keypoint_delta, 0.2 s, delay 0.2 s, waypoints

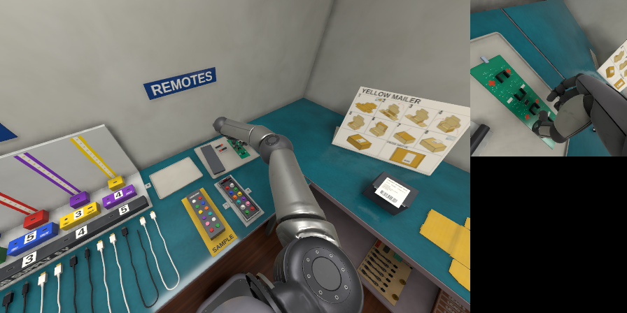R 25 562 598, 0 100 0, 87 0 50, 10, tips 14 23 90, 15 56 91, 5 37 63, -8 34 55. Base. Head -36 47. Camera 591, 0 73 68, 100 0 0

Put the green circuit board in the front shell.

R500503501503500501496500497t500500501i500500500m500500500r500500500 B500500500
